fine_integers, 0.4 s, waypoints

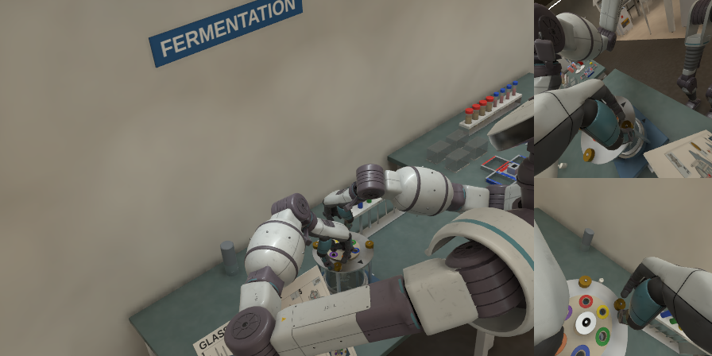R 675 -18 216, 2 -1 -100, 100 6 2, 13, tips 15 35 152, 23 82 154, 9 54 83. L 562 100 219, 0 -1 -100, 30 95 -1, 12, tips 30 -36 153, 23 -82 154, 9 -54 83. Base. Camera -386 929 1378, 70 -46 -55, -61 -78 -12
67490,-1760,21643,21411,22750,134,1272,1463,3483,15194,2319,8212,15383,900,5379,8333,56196,10042,21932,-4771,-31033,196,1225,2951,-3566,15256,2329,-8234,15414,903,-5428,8273,0,0,0

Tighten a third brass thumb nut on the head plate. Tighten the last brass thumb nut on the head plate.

67494,-1754,23675,20451,23631,157,1722,1978,3143,15300,2274,8495,15464,851,5424,9160,56129,10048,23849,-3609,-31178,198,1733,2289,-3192,15357,2201,-8478,15517,903,-5428,8873,-11,-10,-2
